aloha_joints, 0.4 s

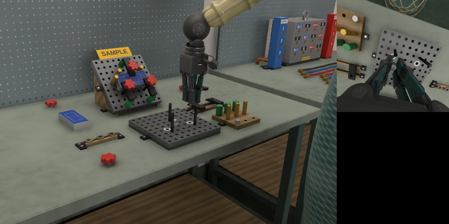R joints 139 4 50 104 -41 -56 56, 630 138 118, 2 0 -100, -17 98 0, 13. Torso joints 487. Base. Camera -300 753 489, 81 -46 -36, -48 -88 3
[2.424, 0.070, 0.869, 1.811, -0.716, -0.977, 0.972, 0.11, 0.487, 0.000, 0.000, 0.000]

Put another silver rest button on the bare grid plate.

[2.414, 0.061, 0.857, 1.817, -0.723, -0.955, 0.977, 0.00, 0.487, 0.000, 0.000, 0.000]
